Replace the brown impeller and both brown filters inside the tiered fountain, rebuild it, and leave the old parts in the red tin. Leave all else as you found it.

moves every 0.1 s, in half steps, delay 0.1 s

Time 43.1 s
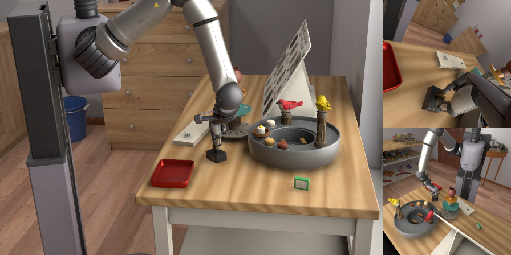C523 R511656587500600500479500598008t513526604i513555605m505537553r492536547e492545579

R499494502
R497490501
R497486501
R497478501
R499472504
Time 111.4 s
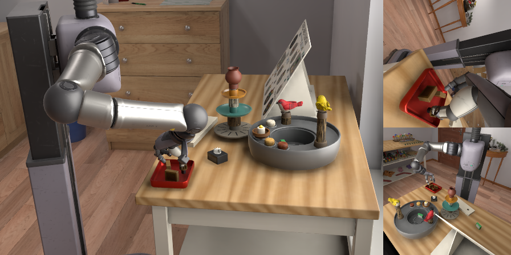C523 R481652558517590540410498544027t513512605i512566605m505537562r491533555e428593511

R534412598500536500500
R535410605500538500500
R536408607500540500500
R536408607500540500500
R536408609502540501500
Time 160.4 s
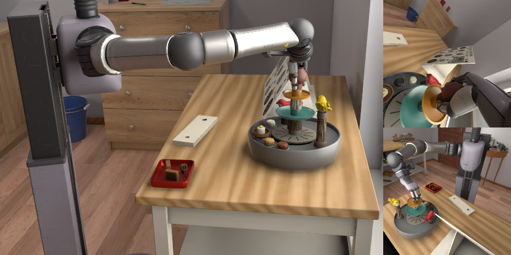C523 R567616595503600504521495598021t513522604i518555605m504557605r490553602e494576545

R491498494
R493498495
hold
hold
hold
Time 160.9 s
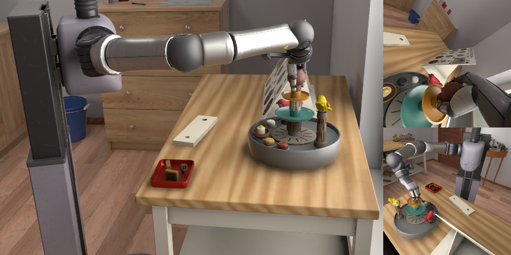C523 R566617594503600506518494598021t513522604i518555605m504558605r490553602e493576544

hold
R496498500
R496502500
R496504500
R496504500
R496502500
hold
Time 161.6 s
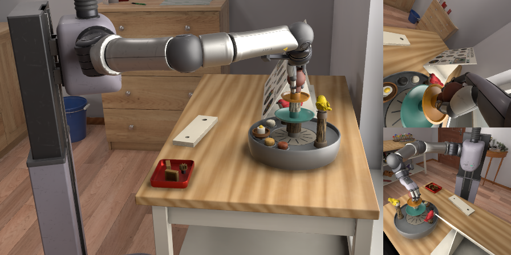C523 R566618594503600506519494598021t513523604i518555605m504558605r490553602e493577544

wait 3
R497500503t500513497i499494499m500493497
Rt500504499i500498499m500497499
Rt500499500i500501500m500501500r500501500
R499500502t500498500i500502500m500502500r500503500
Rt500497500i500503500m500503500r500504500
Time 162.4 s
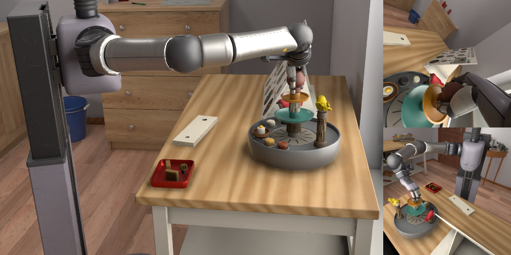C523 R565619594503600506519494598023t513521604i518555604m504558605r490553602e493577543

Rt500496500i500504500m500504500r500505500
Rt500487500i500513500m500512500r500516500
Rt500485500i500516500m500513500r500518501
Ri500513500r500515500
Rt500494500m500505500
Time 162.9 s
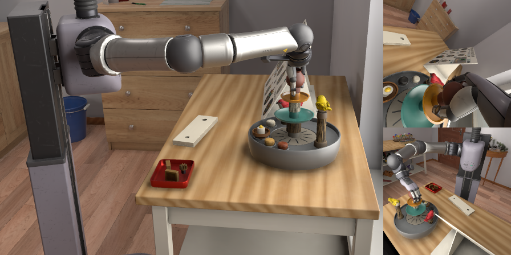C523 R566619594503600506519494598040t513513604i518564605m504567605r490564602e493577544

hold
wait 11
R497496501
R497490501
R497480501
R497470501
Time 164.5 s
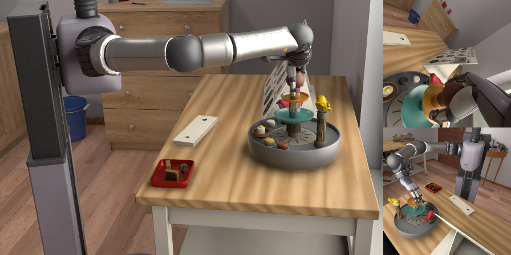C523 R566619594503600506519494598057t513504604i518574605m504574605r490575602e493577544

R497460503
R497444503
R499428502
R497418501
R497414503e506470517
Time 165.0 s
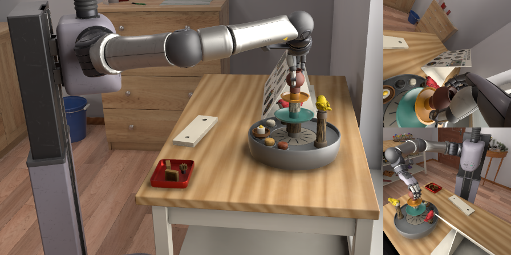C523 R566610593503600506519494598057t513504604i518574605m504574605r490575602e493573544

R497412503e505470519
R499414502e507472525
R499424504
R497438501
R497460503
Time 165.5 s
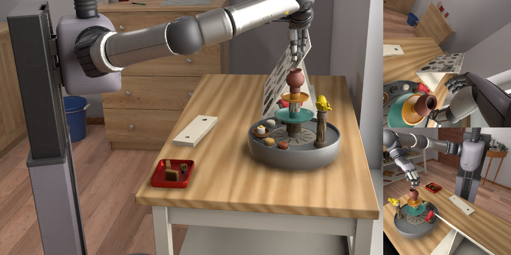C523 R566594593503600506518494598057t513504604i518574605m504574605r490575602e494567549

hold
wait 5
R497500501
hold
hold
hold
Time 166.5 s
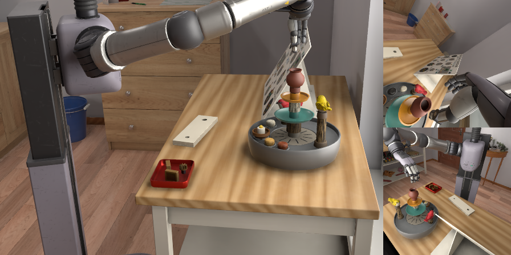C523 R566588594503600506519494598057t513504604i518574605m504574605r490575602e494565550

R499498502
hold
hold
hold
hold
hold
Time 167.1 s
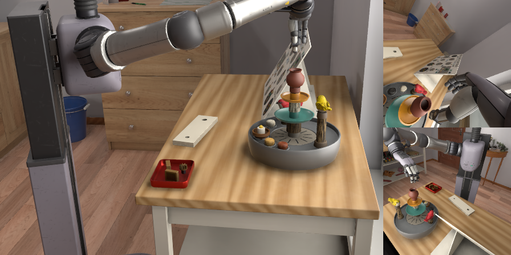C523 R566588594503600506518494598057t513504604i518574605m504574605r490575602e494565550

hold
hold
hold
hold
hold
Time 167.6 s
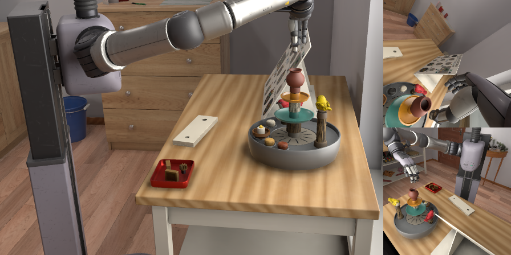C523 R566588594503600506519494598057t513504604i518574605m504574605r490575602e494565550

done
